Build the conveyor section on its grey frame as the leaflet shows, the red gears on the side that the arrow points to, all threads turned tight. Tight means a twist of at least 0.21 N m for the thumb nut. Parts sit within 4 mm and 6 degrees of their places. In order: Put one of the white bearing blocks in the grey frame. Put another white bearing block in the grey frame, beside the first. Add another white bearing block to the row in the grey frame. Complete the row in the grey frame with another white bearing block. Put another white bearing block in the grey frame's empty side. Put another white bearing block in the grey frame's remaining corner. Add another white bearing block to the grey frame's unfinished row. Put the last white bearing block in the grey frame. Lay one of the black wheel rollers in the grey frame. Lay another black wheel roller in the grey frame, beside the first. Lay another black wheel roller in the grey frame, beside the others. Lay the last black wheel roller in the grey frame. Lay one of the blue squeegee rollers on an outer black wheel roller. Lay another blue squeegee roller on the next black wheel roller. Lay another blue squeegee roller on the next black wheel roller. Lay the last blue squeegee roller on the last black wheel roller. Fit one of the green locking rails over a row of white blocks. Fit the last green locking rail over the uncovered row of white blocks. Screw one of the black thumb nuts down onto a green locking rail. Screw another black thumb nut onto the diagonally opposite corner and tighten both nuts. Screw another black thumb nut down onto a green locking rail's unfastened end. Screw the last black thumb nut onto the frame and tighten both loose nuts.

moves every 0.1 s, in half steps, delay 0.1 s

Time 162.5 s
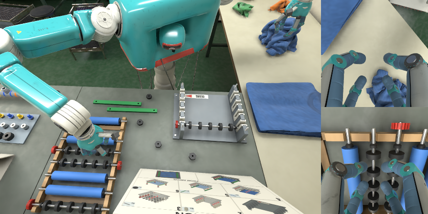C556 R435641304500600500425500434033t500476623i523500623m500523623r477500623e384565346 L633603420500600500401500510042t500527623i527500623m500472623r473500623e633548492

R426500509
R447500505
R473498503
R492498503
hold
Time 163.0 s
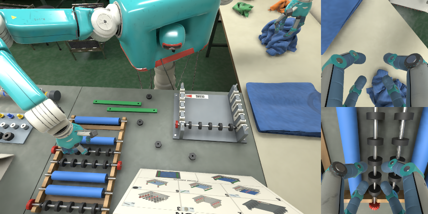C556 R420642306500600500425500434033t500476623i523500623m500523623r477500623e379555356 L633603420500600500401500510042t500527623i527500623m500472623r473500623e633548492

hold
R500518498
R501540496
R500550498
R500548500
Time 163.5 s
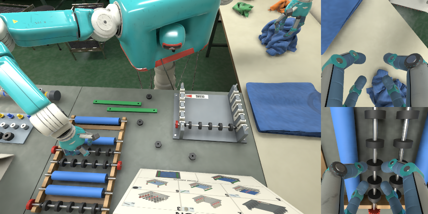C556 R420648305500600500425500434033t500476623i523500623m500523623r477500623e379558354 L633603420500600500401500510042t500527623i527500623m500472623r473500623e633548492

R500536502500500500500
R500522502
R500510500
R500502500
hold
